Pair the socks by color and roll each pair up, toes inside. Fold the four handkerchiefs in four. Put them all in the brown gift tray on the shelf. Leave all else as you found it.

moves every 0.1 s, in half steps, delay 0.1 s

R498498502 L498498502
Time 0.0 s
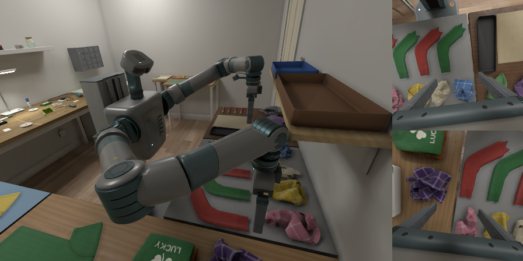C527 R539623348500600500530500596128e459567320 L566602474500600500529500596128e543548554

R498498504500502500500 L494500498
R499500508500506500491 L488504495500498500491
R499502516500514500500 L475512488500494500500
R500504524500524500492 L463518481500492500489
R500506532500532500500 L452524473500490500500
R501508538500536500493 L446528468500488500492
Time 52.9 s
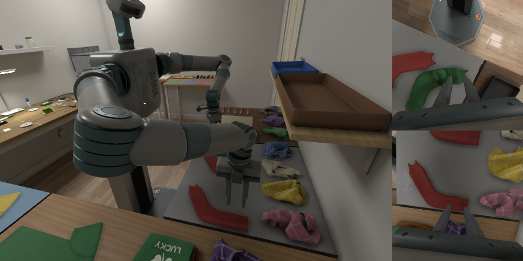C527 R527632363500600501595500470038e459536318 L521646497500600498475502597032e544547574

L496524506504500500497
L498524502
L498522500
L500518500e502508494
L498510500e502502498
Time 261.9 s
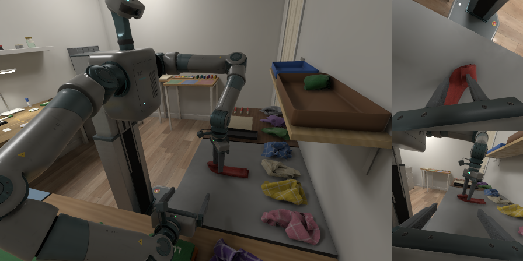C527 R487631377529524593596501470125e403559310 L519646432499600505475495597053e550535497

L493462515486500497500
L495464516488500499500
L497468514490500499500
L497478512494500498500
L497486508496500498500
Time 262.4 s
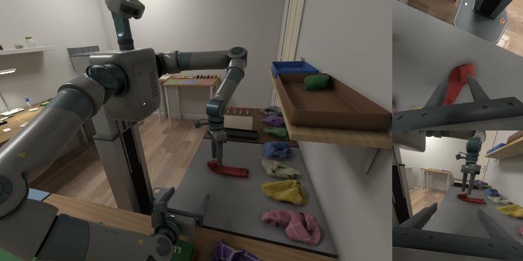C527 R487631377529524593596501470125e403559310 L519639435501600495475505597056e552531505

hold
hold
hold
L496500506500500500497
L497502512498500500500
L494506523496502500500
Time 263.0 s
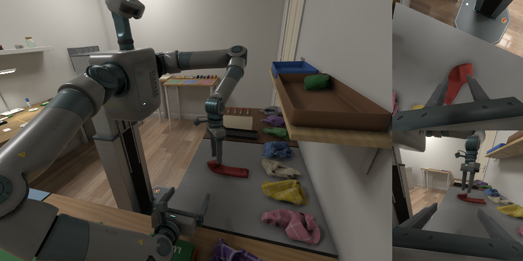C527 R487631377529524593596501470125e403559310 L518637435502600493475507597056e552530506

L492508531494502498485e506508530
L489510537492502499500e507508536
L489512541490502497494e507510542
L489514539490502499500
L490516535492504499500
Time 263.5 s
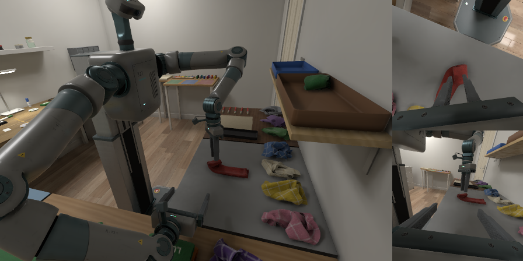C527 R487631377529524593596501470125e403560310 L517639441503599488476512596032e553531513

L492520525492502499500
L495526516494502498500
L497530510494500498500
L498532506494500498500
L498532502494500498500
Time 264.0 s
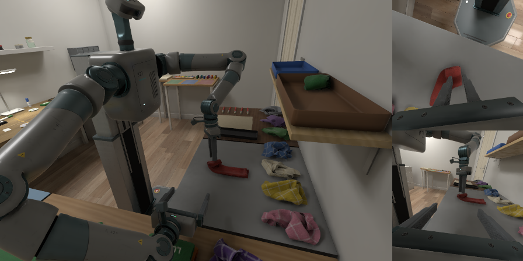C527 R487631377529524593596501470125e403560310 L515645447504598482478518596032e554539521

L498530502494500498500
L498522502
L498514502496500498500
L500508502
hold
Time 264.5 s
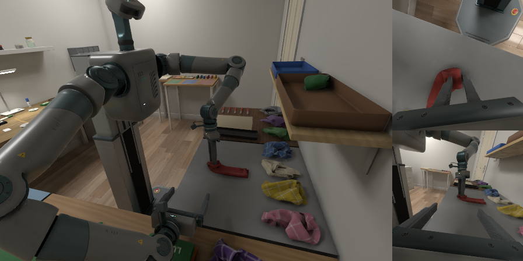C527 R487631377529524593596501470125e403560310 L515651447505598479478522595032e554544523

hold
L498500502
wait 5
L498502502
L498506502
L498508502
L498508502
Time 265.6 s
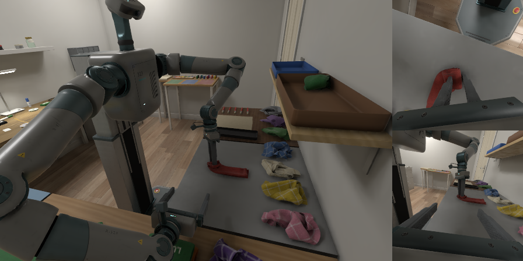C527 R487631377529524593596501470125e403560310 L515652447505597478479523595032e554545523

L498508502
L498498502
hold
hold
hold
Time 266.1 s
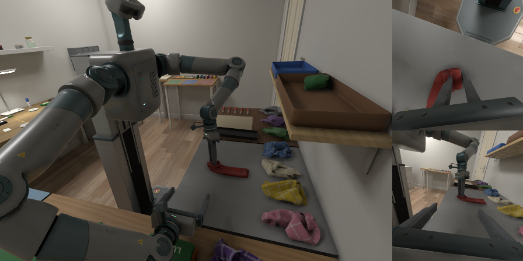C527 R487631377529524593596501470125e403560310 L515651447505597478478523595032e554545523

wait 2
L500500502498500500497
L500500500496500500500
L500502500494500498495
L500502498492500499490
L500502498492500499495
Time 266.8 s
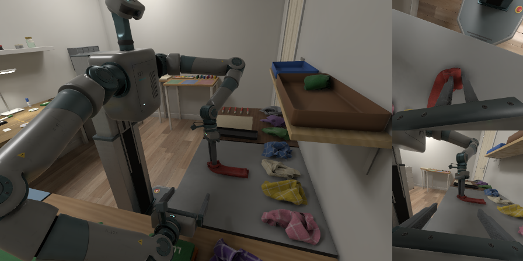C527 R487631377529524593596501470125e403560310 L515651446506597475479525594019e554546525

hold
L500500498500500500497
L500500498508500501494
L502500496520500505500
L502500498530500506497
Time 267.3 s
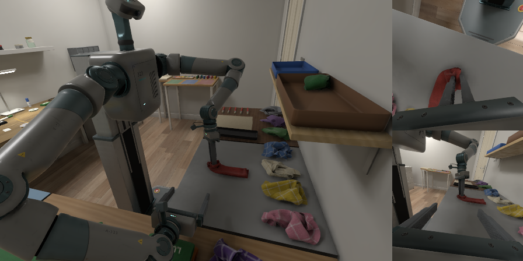C527 R487631377529524593596501470125e403560310 L516651445505597477479524595015e554546523

L500498498537500507500
L500498498537500507497
L500498498535500508500
L500498500529498508500e487478433
L500500500518498505500
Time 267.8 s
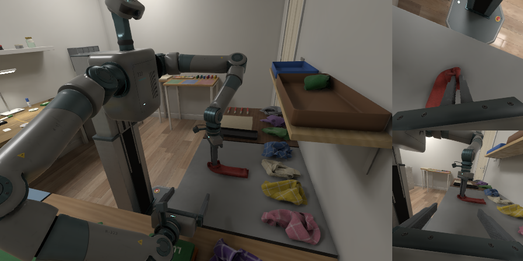C527 R487631377529524593596501470125e403560310 L516651444499600502478498598011e552538506

hold
L498502502504500500500
hold
hold
L500502502
